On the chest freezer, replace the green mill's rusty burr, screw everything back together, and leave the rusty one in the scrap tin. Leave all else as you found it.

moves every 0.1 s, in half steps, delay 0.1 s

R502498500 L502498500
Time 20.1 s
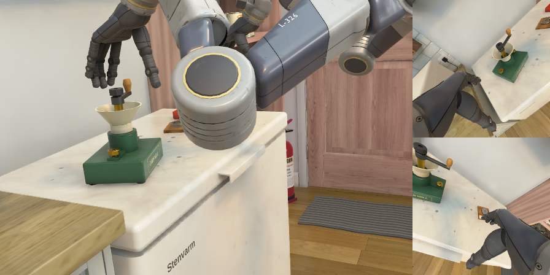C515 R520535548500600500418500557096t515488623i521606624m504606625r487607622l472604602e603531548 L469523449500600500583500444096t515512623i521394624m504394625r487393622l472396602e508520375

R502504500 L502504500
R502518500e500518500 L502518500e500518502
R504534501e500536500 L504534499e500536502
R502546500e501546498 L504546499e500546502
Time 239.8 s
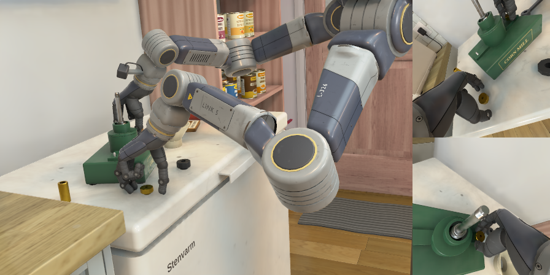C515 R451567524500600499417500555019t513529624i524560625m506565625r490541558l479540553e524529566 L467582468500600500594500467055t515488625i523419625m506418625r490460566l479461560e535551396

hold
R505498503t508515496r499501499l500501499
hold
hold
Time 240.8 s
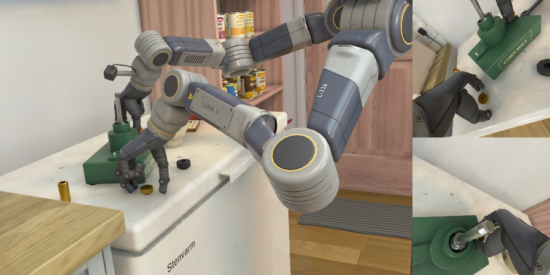C515 R451567524499600500431500573019t513529624i524561626m506565625r490542556l478542551e523529562 L467582468500600500594500467055t515488625i523419625m506418625r490460566l479461560e535551396

hold
Rt506509498i499495499m500494498
R505500503t501502500i500499500m500499500
Rt500499500i500501500m500501500
Rt500498500i500502500m500502500
Rt500496500i499504500m500503500
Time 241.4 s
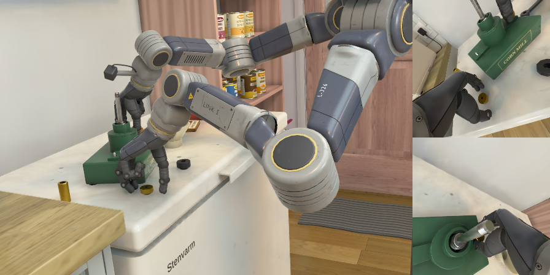C515 R451567524499600500431499573021t514528624i525561626m506566626r490543556l478542551e523529562 L467582468500600500594500467055t515488625i523419625m506418625r490460566l479461560e535551396

R504500501500494498500t500494500i500509500m500506500r500499501l500499501
R502498501500468500500t501494500i500513499m500507499r500500503l501498503e508500531
R502496501500440500500i500510499m500504499r500498505l501498505
R503496503500428500500i499504499
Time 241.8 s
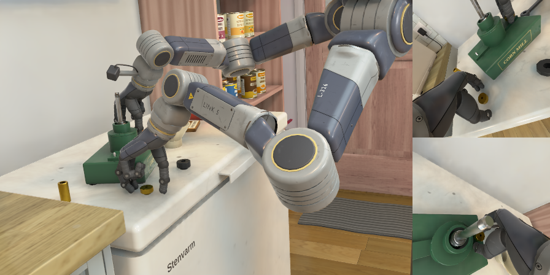C515 R451567524500600500424500565034t514522624i524570626m506572626r490542557l478540552e524529565 L467582468500600500594500467055t515488625i523419625m506418625r490460566l479461560e535552396

R502498501498428500500i499499500r500497504e530510561
R502498501498428500500r500498503l500500502
R502498501500432500500r500499503 L502500500500500498500
R502498500500458500500l500500502
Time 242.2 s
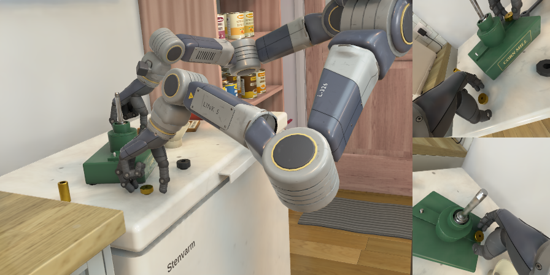C515 R451566524500600500403500523039t515520624i523574625m506573625r490540562l479539556e530531578 L467581468500600500594500467055t515488625i523419625m506418625r490460566l479461560e535551396

R502498500498486500500
Rr500501501l500500502
R502498500500500500500r500501501
Rr500501501
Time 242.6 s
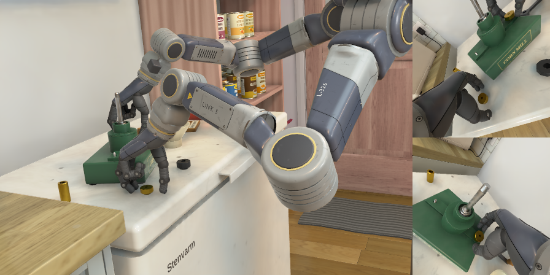C515 R451566524500600500400500497038t515520624i523573625m506573625r490539565l478539559e532532581 L467582468501600500594499467055t515488625i523419625m506418625r490460566l479461560e535551396

R502498501500494500500t500504500i500497500m500496500
R504500501500462500500i500496500l501500500e509494518
R504502501500426500500t500504500i500496500m500496500e513490528
R501500504500412500500t500504500i500496500m500496500
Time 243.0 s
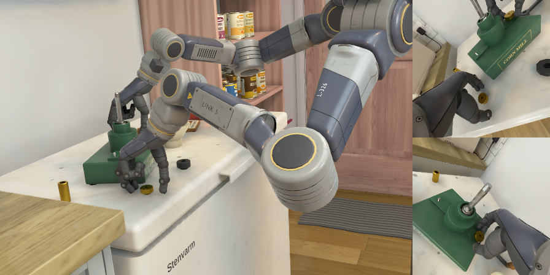C515 R452566524500600500401500485033t515523624i523571625m506570625r490540566l478539560e533532583 L467582468501600500594499467055t515488625i523419625m506418625r490460566l479461560e535551396

R501498504498412500500i500496500m500496500
R500498500499426502500t500504500i500496500m500496500
R501498498499460502500t500504500i500496500m500496500
R504498499500488500500t500499500i500496500m500496500
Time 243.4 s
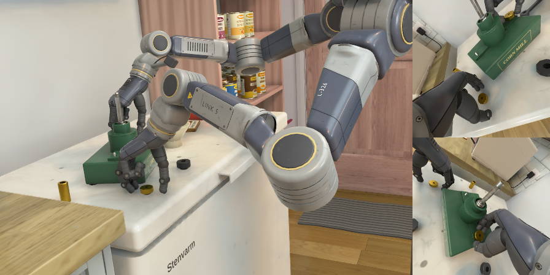C515 R451567524500600500429500430025t515527624i523566625m506566625r490540566l479539559e533531584 L467582468500600500594499467055t515488625i523419625m506418625r490460566l479461560e535551396

Ri501501500m500498500
R504500499500514500500t500506499i500498499m500498499
R504500499502550500500t501512497i500495498m500496498r500500497l500500498e509530494
R504500499502582500500t502517496i499493498m500493497e509538487
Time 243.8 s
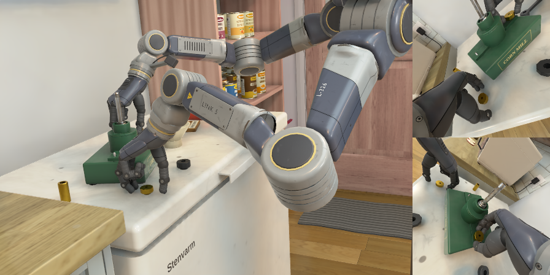C515 R451566524500600499429500429023t515526624i523565625m506564625r490540566l479539559e533532584 L467582468501600500594499467055t515488625i523419625m506418625r490460566l479461560e535551396

R502498500500594500500t503515496r500500497l501500497
R502498500500596502500t506514496i499493498m499492497r500500497
R500498500502600501500t509514497m499491497l501501498
R500498502502606500500t512514497r500500497l500500498
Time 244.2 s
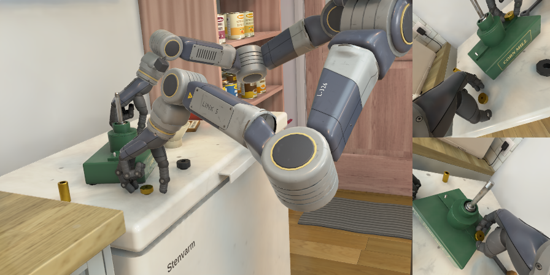C515 R452567524501600499401500486019t508530623i524562625m507564625r490540562l479539556e533537580 L467582468500600500594500467055t515488625i523419625m506418625r490460566l479461560e535551396

R500498502500610500500t514514497l500500498e458480422
R502496501500610502500t516514497m499490496r500501497l500500498
R503496503502580501500
R503496505504536501500t513514496i498497499m499488495r500501498l500501498
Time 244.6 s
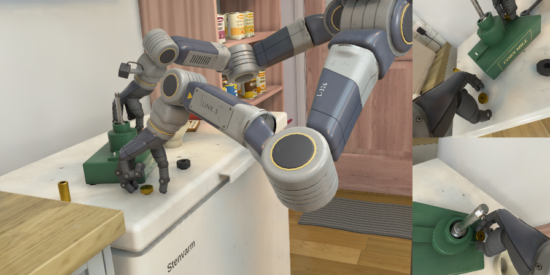C515 R451567524500600498421501561018t510530624i525560624m506566626r490540559l479540554e525534564 L467582468501600500594499467055t515488625i523419625m506418625r490460566l479461560e535551396

R506498509502510500500t507513496i498497499m499485494r500501498
Rt502512497i499498500l500501498
Rr499501499
Rr499501499l500501499
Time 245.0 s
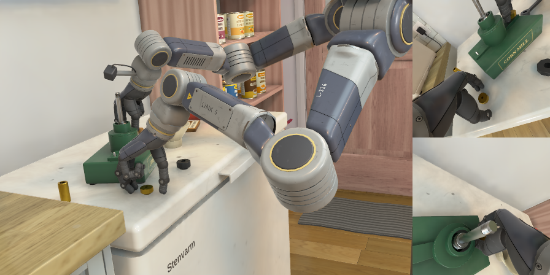C515 R451567523500600499431501572015t518532624i523558624m506566626r490541557l478541552e524533560 L467582468501600500594499467055t515488625i523419625m506418625r490460566l479461560e535551396

R503496505
R502498501500500500500t501513496i499499500r500501499
hold
hold
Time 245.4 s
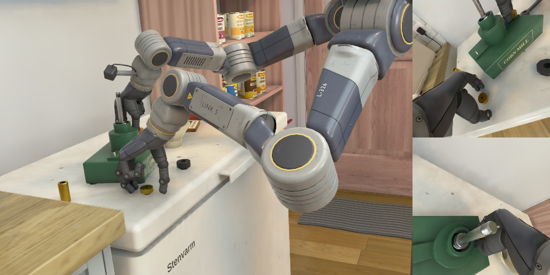C515 R451567524500600499431501572015t518532624i523558624m506566626r490542556l478542551e524533560 L467582468501600500594499467055t515488625i523419625m506418625r490460566l479461560e535551396

hold
Rt501508498i500500499m500492497 Lt500495500i500505500m500505500
Rt500501500i500501500m500499500 L500500502
Rt500499500m500501500 Li500505500m500505500
